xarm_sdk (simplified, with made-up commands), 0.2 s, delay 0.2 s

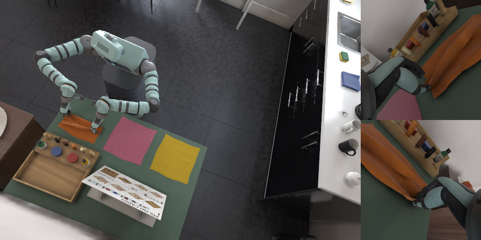R 647 -112 818, 1 0 -100, 100 -5 1, 0, tips 14 30 105, 18 40 105, 3 37 105. L 664 107 851, 2 0 -100, -100 5 -2, 26, tips 12 -20 104, 18 -59 105, 4 -59 105. Base. Camera 1064 553 2214, -45 1 -89, -35 92 19
right.set_servo_cartesian([646.6, -111.9, 817.9, 179.2, 0.0, 87.0])
right.set_gripper_position(0)
right.move_thumb(13.8, 30.4, 105.3)
right.move_index(18.2, 40.3, 104.9)
right.move_middle(3.1, 37.1, 104.9)
left.set_servo_cartesian([664.2, 107.4, 850.5, -179.1, 0.1, -92.7])
left.set_gripper_position(279)
left.move_thumb(12.4, -19.8, 104.3)
left.move_index(17.7, -58.9, 104.9)
left.move_middle(3.7, -58.6, 105.1)
base.move(0.0, 0.0, 0.0)

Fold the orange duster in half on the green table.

right.set_servo_cartesian([646.7, -111.9, 817.4, 179.2, 0.0, 87.0])
right.move_thumb(15.8, 60.6, 90.5)
right.move_index(14.7, 21.3, 95.2)
right.move_middle(4.5, 29.2, 100.2)
left.set_servo_cartesian([642.5, 104.3, 851.0, -179.1, 0.1, -92.7])
left.set_gripper_position(276)
left.move_thumb(12.5, -19.7, 104.2)
left.move_index(17.7, -59.0, 104.9)
left.move_middle(3.7, -58.7, 105.1)
base.move(0.0, -0.1, 0.0)
